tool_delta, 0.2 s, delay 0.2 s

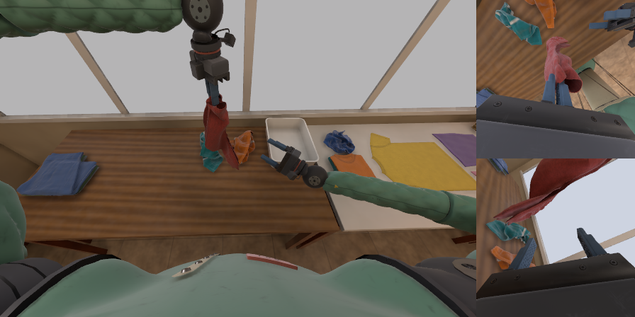R 120 500 429, -82 -11 56, 20 -97 11, 81. L -74 272 433, 0 100 0, 63 0 -78, 4. Base. Head 0 52. Camera 794, 0 79 61, 100 0 0

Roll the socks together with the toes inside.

R518467493507514431500 L500500500500500500498 B500500500 E500499
